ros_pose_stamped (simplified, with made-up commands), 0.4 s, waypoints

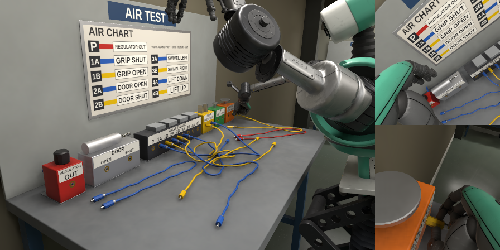R 678 -520 34, 45 1 -89, -2 -100 -2, 4, tips 17 34 107, 18 60 108, 6 45 62, -10 42 56, -22 42 51. L 470 239 487, 0 0 -100, -100 0 0, 96, tips 15 12 123, 21 -106 124, 4 -106 125, -13 -107 122, -28 -104 102. Base. Camera 35 909 404, 54 -80 -27, -83 -56 0
right_pose: {position: {x: 0.6782, y: -0.5196, z: 0.0341}, orientation: {x: -0.973, y: 0.010, z: -0.230, w: 0.007}}
right_gripper: {position: 0.0037}
right_thumb: {thumb_x: 0.0175, thumb_y: 0.0336, thumb_z: 0.1066}
right_index: {index_x: 0.0181, index_y: 0.0596, index_z: 0.1081}
right_middle: {middle_x: 0.0061, middle_y: 0.0451, middle_z: 0.0622}
right_ring: {ring_x: -0.0097, ring_y: 0.0422, ring_z: 0.0560}
right_little: {little_x: -0.0220, little_y: 0.0417, little_z: 0.0512}
left_pose: {position: {x: 0.4698, y: 0.2388, z: 0.4873}, orientation: {x: 0.707, y: -0.707, z: -0.001, w: 0.001}}
left_gripper: {position: 0.0960}
left_thumb: {thumb_x: 0.0150, thumb_y: 0.0120, thumb_z: 0.1231}
left_index: {index_x: 0.0211, index_y: -0.1057, index_z: 0.1242}
left_middle: {middle_x: 0.0040, middle_y: -0.1062, middle_z: 0.1253}
left_ring: {ring_x: -0.0126, ring_y: -0.1069, ring_z: 0.1215}
left_little: {little_x: -0.0281, little_y: -0.1044, little_z: 0.1022}
base: {forward: 0.0000, left: 0.0000, turn_left: 0.000}

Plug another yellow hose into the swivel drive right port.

right_pose: {position: {x: 0.6504, y: -0.5202, z: 0.0629}, orientation: {x: -0.975, y: 0.010, z: -0.223, w: 0.008}}
right_gripper: {position: 0.0169}
right_thumb: {thumb_x: 0.0169, thumb_y: 0.0232, thumb_z: 0.1062}
right_index: {index_x: 0.0166, index_y: 0.0702, index_z: 0.1075}
right_middle: {middle_x: 0.0061, middle_y: 0.0436, middle_z: 0.0677}
right_ring: {ring_x: -0.0097, ring_y: 0.0417, ring_z: 0.0595}
right_little: {little_x: -0.0210, little_y: 0.0397, little_z: 0.0537}
left_pose: {position: {x: 0.4699, y: 0.2389, z: 0.4872}, orientation: {x: 0.707, y: -0.707, z: -0.001, w: 0.001}}
base: {forward: 0.0002, left: 0.0000, turn_left: 0.000}
